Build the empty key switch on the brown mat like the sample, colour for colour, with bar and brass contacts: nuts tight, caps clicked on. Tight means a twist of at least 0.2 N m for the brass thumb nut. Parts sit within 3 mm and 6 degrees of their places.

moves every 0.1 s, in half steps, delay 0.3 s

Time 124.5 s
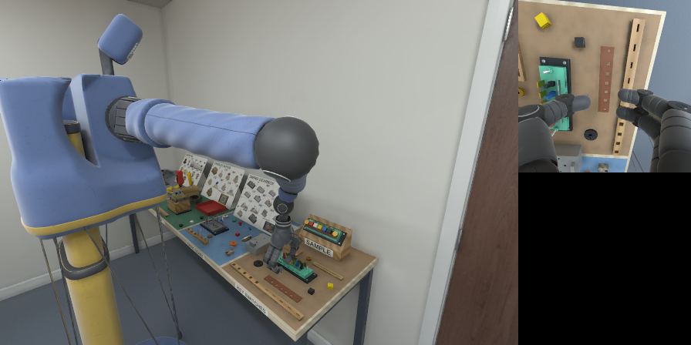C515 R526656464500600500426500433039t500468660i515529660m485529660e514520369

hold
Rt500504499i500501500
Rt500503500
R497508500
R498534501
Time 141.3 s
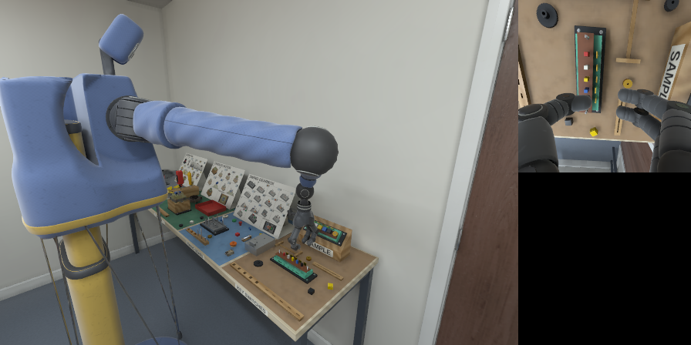C515 R551654499500600500575500566038t500469659i515529660m485530660e533527401

Rt500466519i500538519m500537519
Rt500448515i500546515m500546515
Rt500459507i500539506m500539506
Rt500478500
Rt500488497i500513498m500513498
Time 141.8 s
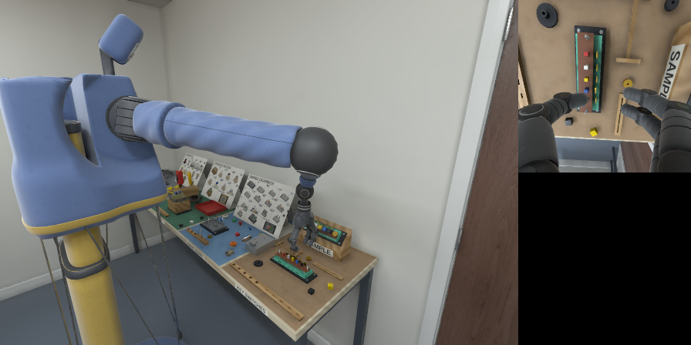C515 R551655499500600500575500566068t500455671i515546673m485546673e533527401

Rm500508499
Rt500495499i500505499
hold
hold
R502496506500468500500t500510500i500491500m500491500
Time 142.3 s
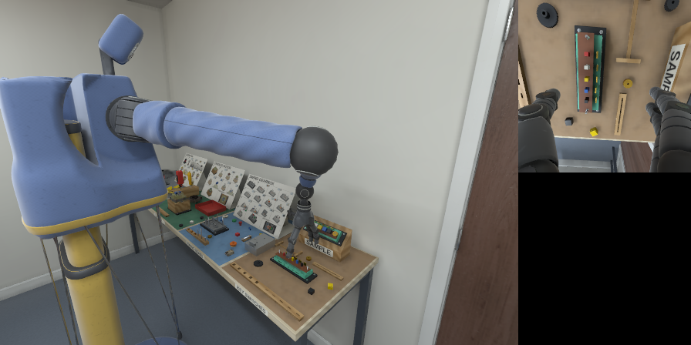C515 R551654499500600500575500566152t500410677i515588678m485589678e533527401

R506494510500438500500t500512500i500488500m500488500
R509494511500428500500t500511500i500489500m500490500
R509496511500426500500t500508499i500489499m500490499e506490510
R509496511500426500500t500507500i500489500m500490500
R509496511502426499500t500506500i500489500m500490500
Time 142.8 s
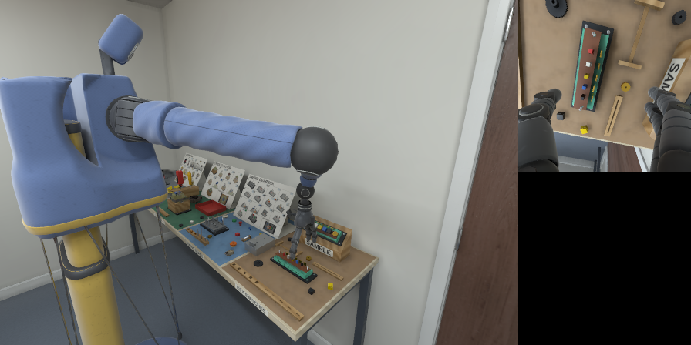C515 R552654500500600500557500582143t500416677i515582679m485582679e534527402

R508496509502428499500t500506500i500488500m500489500
R508496509500428500500t500507500i500488500m500489500
R509496511499428498500t500507500i500488500m500490500e508492519
R509498511499428498500t500508500i500488500m500489500
R509496511500428500500t500508500i500488500m500489500
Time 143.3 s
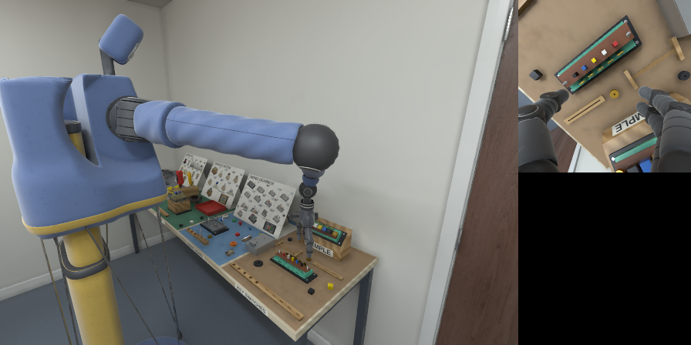C515 R556654503500600500490500599116t500427677i515566678m485567679e535526405

R508498509500428500500t500509500i500488500m500489500
R508498509500428500500t500509500i500488500m500488500
R509496511500426500500t500509500i500488500m500488500e507492518
R509496513500426500500t500509500i500488500m500488500e507490518
R509496513500428500500t500511500i500488500m500488500e506494516
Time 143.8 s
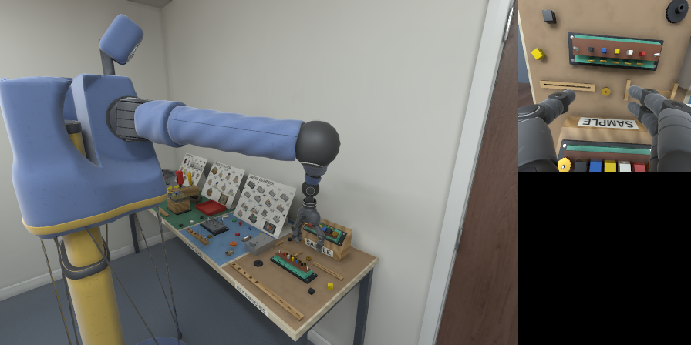C515 R559654506500600500428500569087t500439677i515547678m485551678e537524409

R508496509500428500500t500511500i500490500m500487500e506494516
R508496509502432499500t500512500i500495500m500494500
R504496505502458499500t500512500i500497500m500494500
R498496501499486498500t500513500
Rt500502499i500497499m500496499
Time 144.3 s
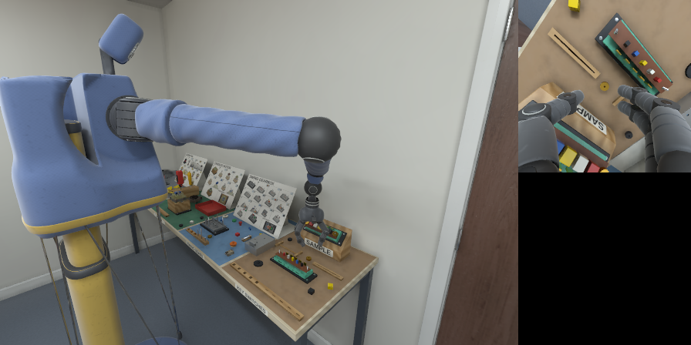C515 R562654509499600500400499506054t500455677i515530678m485533679e539522414

Rt500504498i500495499m500495498
R497502500t500502500i500499500m500499500
R497524503t500506500i500499500m500498500
R497550503t500506500i500499500m500498500
R497570503t500502500i500502500m500501500
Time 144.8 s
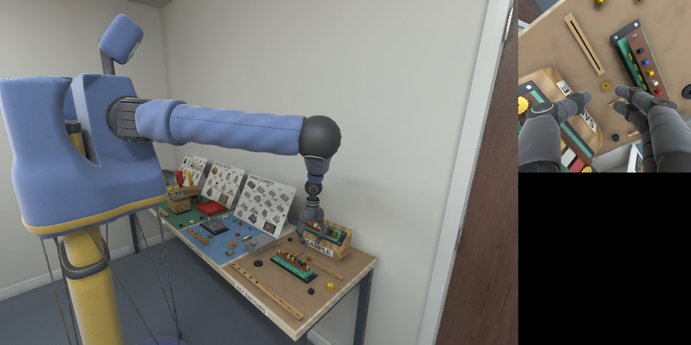C515 R563654510500600500401500487036t500467676i515525677m485526678e539521415

R496580501e503536521
R498562501e502528517
R497540500502500499500e502518514
R494518500e501508507
Re500508503
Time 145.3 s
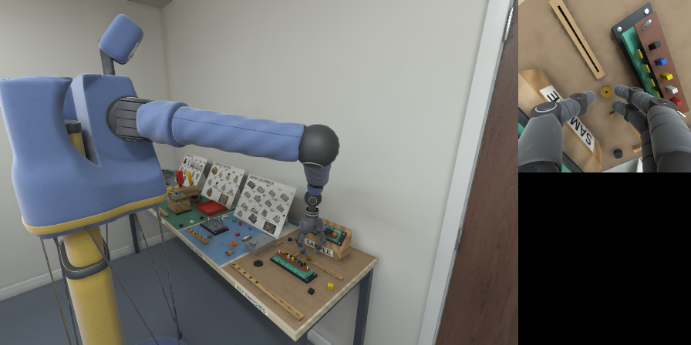C515 R563670510500600499401500487030t500472676i515526678m485525678e540528420

R497498500
hold
Rt500503500i500497500m500497500
Rt500504500i500496500m500496500
Rt500504500m500496500
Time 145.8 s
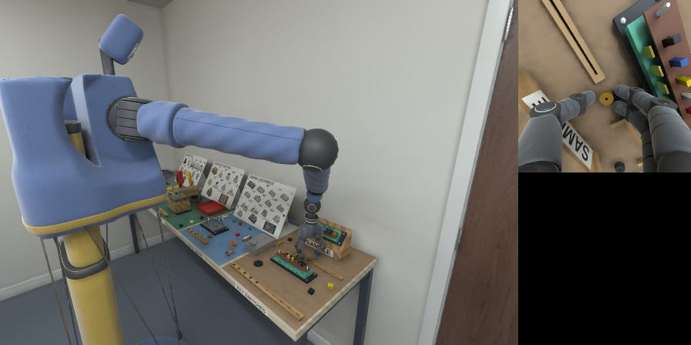C515 R563675510500600500401500487032t500472676i515527678m485526678e540530421

Rt500504500i500496500m500496500
Rt500504500i500496500m500496500
Rt500504500i500496500m500496500
Rt500504500i500496500m500496500
Rt500504500i500496500m500496500
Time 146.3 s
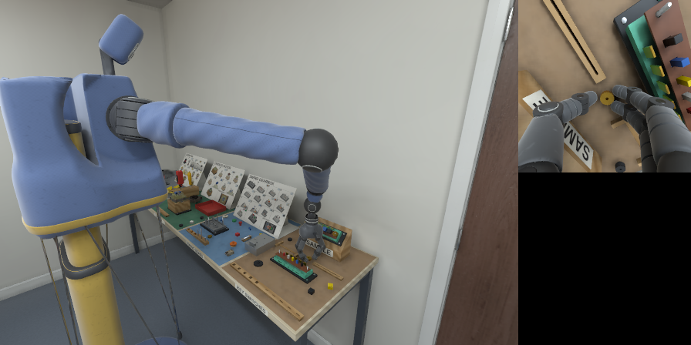C515 R563675510500600500401500487023t500476676i515522678m485522678e540530421

Rt500505500i500496500m500495500
Rt500499500i500496500m500501500
Rt500503499i500499500m500498499
Rt500506497i500497498m500496498
R497498500t500508497i500497498m500494498
R497494500
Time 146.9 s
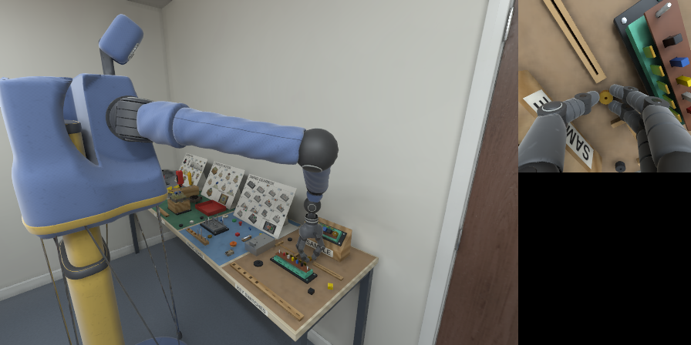C515 R563675510500600500401500487015t500479677i515517678m485518678e540530421

R497488500i500496499
R497472500500496500500t500506498
R497456500500488500500
R495440494500464500500
R491430487500440500500
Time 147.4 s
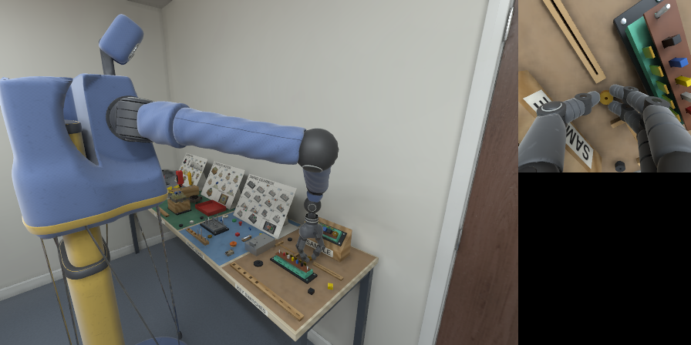C515 R563675510500600500401500487014t500481676i515517678m485517678e540530421

R483436467500430500500
R478450450498428501500e484470448
R472472437498428501500e480476443
R470488431498426501500e476486439
R470496428500428500500e474490438
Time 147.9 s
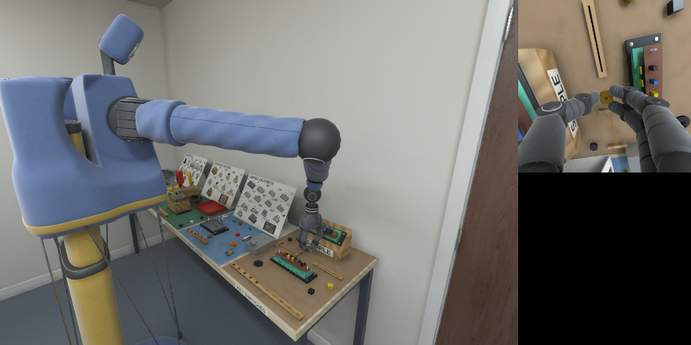C515 R561660506501600500414501449014t500481676i515517678m485517678e538522413

R471498430500430500500
R475496443498442501500
R478498456498456501500
R487498479500476500500
R495498494
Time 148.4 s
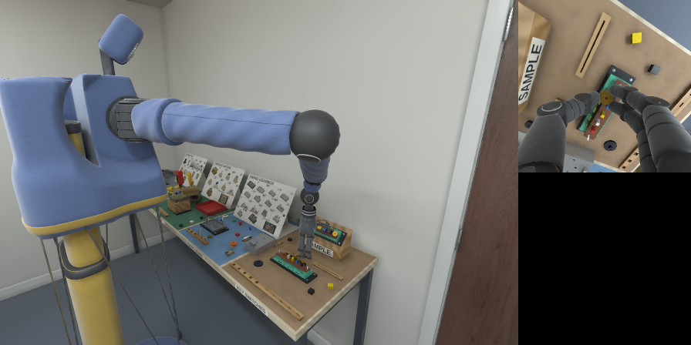C515 R555656488501600500466501406014t500481676i515517678m485517678e531517395

hold
hold
R507506496
R516514494
R510516497
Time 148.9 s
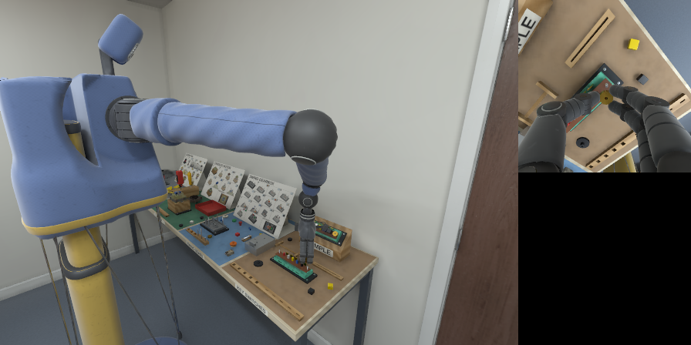C515 R552657482500600500486500401014t500481676i515517678m485517678e528517390

R500514500
R498510501
R498506501
R497506500
R497508500
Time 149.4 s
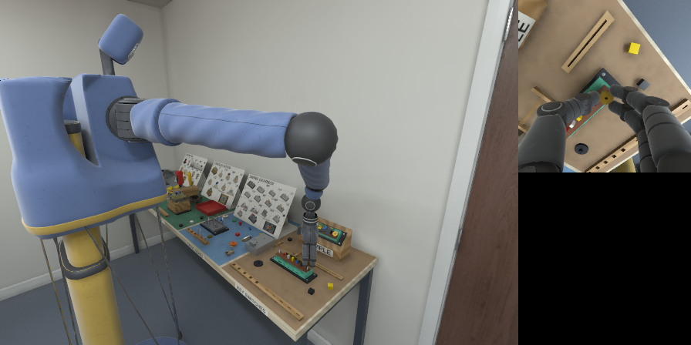C515 R555661481500600500486500401014t500481676i515517678m485517678e529518391

R497508500
R497508500
R497508500
R497506500500504500500
R499502498500526500500
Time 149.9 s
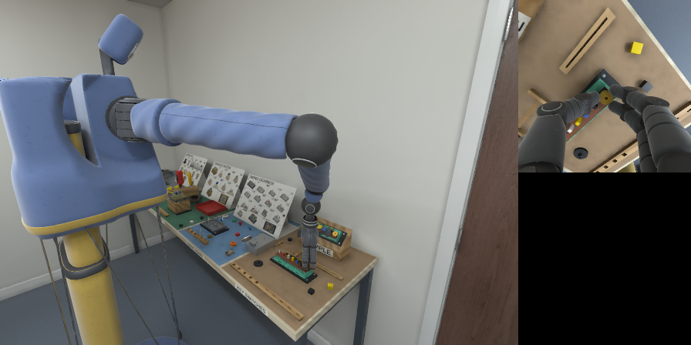C515 R555664481500600500486500401014t500481676i515517678m485517678e530520393

R499502498500552500500e500504500
R499500498500570500500
R499500498499580498500
R499500498499582498500e500504500
R497500497500576500500
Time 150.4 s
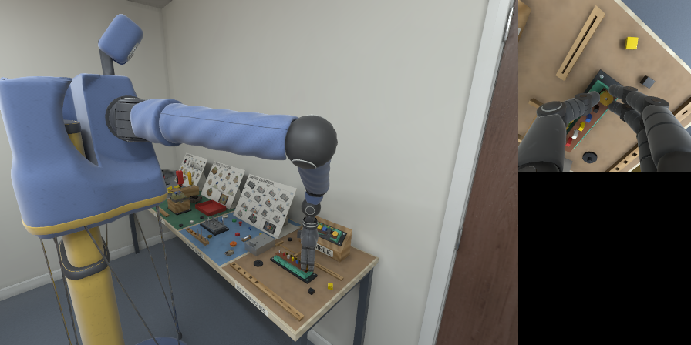C515 R555665481500600500460500408013t500481676i515516677m485517678e530520393

R499500498500548500500
hold
hold
hold
Rt500503499i500498499m500497499
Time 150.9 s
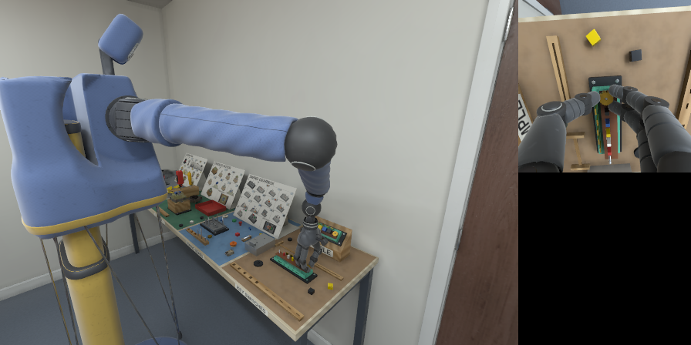C515 R555665481500600500416500445013t500481676i515516677m485518678e529521392

Rt500499500i500499500m500499500
Rt500498500i500501500m500501500
Rt500497500i500503500m500503500
Rt500496500i500504500m500504500
Rt500495500i500508500m500506500
Rm500506500
Rm500504500
hold
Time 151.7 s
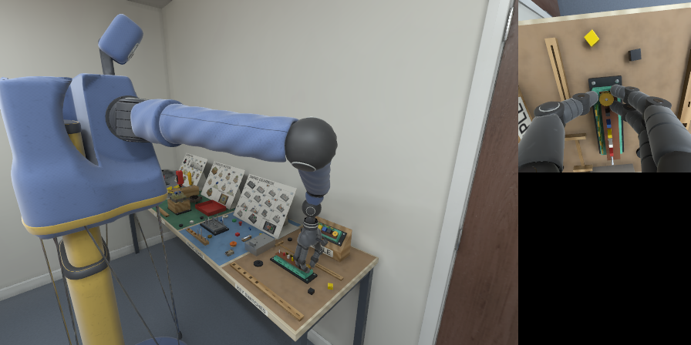C515 R555666481500600500416500446021t500477676i515520677m485521678e530521392

hold
R491496502t500499500
R483492504
R482492500
R488494489
